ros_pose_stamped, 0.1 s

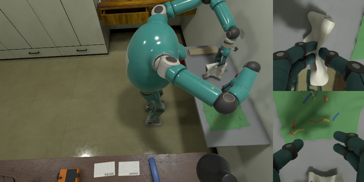R 447 -276 971, -1 0 -100, -100 0 1, 50, tips 0 -34 146, 12 33 147, -12 33 147. L 440 -44 980, -1 -16 -99, 2 -99 16, 0, tips 0 8 145, 12 -9 146, -12 -9 146. Base. Camera -124 -782 1840, -3 53 -85, 100 -2 -5
right_pose: {position: {x: 0.4470, y: -0.2765, z: 0.9713}, orientation: {x: 0.708, y: -0.706, z: -0.001, w: 0.003}}
right_gripper: {position: 0.0497}
right_thumb: {thumb_x: 0.0000, thumb_y: -0.0340, thumb_z: 0.1455}
right_index: {index_x: 0.0115, index_y: 0.0327, index_z: 0.1470}
right_middle: {middle_x: -0.0115, middle_y: 0.0328, middle_z: 0.1466}
left_pose: {position: {x: 0.4405, y: -0.0439, z: 0.9801}, orientation: {x: 0.997, y: 0.011, z: -0.008, w: 0.079}}
left_gripper: {position: 0.0000}
left_thumb: {thumb_x: 0.0000, thumb_y: 0.0078, thumb_z: 0.1451}
left_index: {index_x: 0.0115, index_y: -0.0087, index_z: 0.1461}
left_middle: {middle_x: -0.0115, middle_y: -0.0091, middle_z: 0.1463}
base: {forward: 0.0000, left: 0.0000, turn_left: 0.000}

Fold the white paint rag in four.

right_gripper: {position: 0.0496}
right_thumb: {thumb_x: 0.0000, thumb_y: -0.0333, thumb_z: 0.1455}
right_index: {index_x: 0.0115, index_y: 0.0325, index_z: 0.1469}
right_middle: {middle_x: -0.0115, middle_y: 0.0321, middle_z: 0.1465}
left_pose: {position: {x: 0.4405, y: -0.0436, z: 0.9800}, orientation: {x: 0.997, y: 0.011, z: -0.008, w: 0.079}}
left_thumb: {thumb_x: 0.0000, thumb_y: -0.0133, thumb_z: 0.1337}
left_index: {index_x: 0.0115, index_y: 0.0071, index_z: 0.1389}
left_middle: {middle_x: -0.0115, middle_y: 0.0066, middle_z: 0.1392}
